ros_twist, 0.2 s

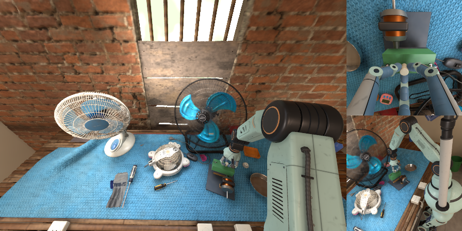R 471 -132 867, 0 0 -100, 77 64 0, 13, tips 0 -15 146, 13 7 146, -12 7 146. Base. Camera 57 211 1569, 80 1 -60, 1 -100 0

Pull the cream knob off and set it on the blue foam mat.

twist: {linear: {x: -0.002, y: 0.000, z: 0.025}, angular: {x: 0.00, y: 0.00, z: 0.00}}
gripper: {position: 0.024}
thumb: {thumb_x: 0.000, thumb_y: 0.003, thumb_z: -0.005}
index: {index_x: -0.005, index_y: -0.005, index_z: -0.013}
middle: {middle_x: 0.003, middle_y: -0.003, middle_z: -0.005}
cmd_vel: {linear: {x: 0.000, y: 0.000}, angular: {z: 0.00}}
